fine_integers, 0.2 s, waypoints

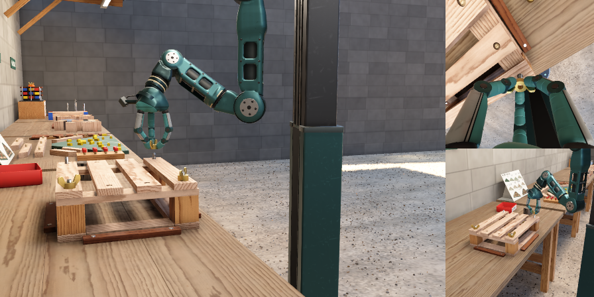R 350 18 150, 0 0 -100, -73 -68 0, 18, tips 0 -16 152, 15 9 152, -16 9 152. Base. Camera 173 1365 306, -2 -99 -13, -100 2 0
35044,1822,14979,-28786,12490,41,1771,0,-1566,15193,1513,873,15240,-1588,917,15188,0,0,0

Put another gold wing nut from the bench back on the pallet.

35044,1822,13179,-28723,12601,5,299,0,-492,14681,-34,4,14383,-221,94,14452,22,0,2
